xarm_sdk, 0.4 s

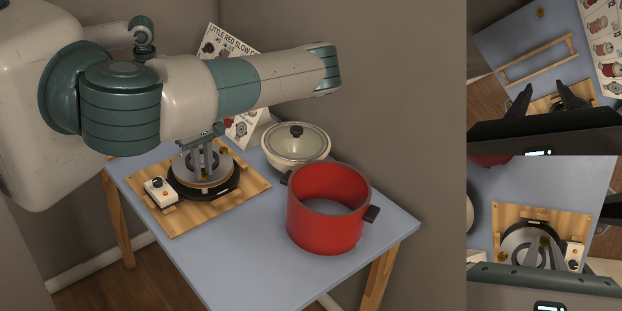R 472 -19 99, -1 -1 -100, -94 34 0, 23. L 583 270 149, 0 0 -100, 81 -58 0, 64. Base. Camera -251 -665 961, 62 46 -64, 58 -81 -2
right.set_servo_cartesian([471.9, -19.1, 98.8, 179.9, -0.8, -109.9])
right.set_gripper_position(155)
left.set_servo_cartesian([583.2, 270.1, 148.7, 179.9, -0.3, 54.4])
left.set_gripper_position(422)
base.move(0.0, 0.0, 0.0)

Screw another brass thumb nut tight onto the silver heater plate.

right.set_servo_cartesian([471.8, -18.6, 99.1, 180.3, -0.4, -172.6])
right.set_gripper_position(120)
left.set_servo_cartesian([583.4, 270.2, 148.8, 179.9, -0.2, 54.4])
base.move(0.0, 0.1, 0.0)
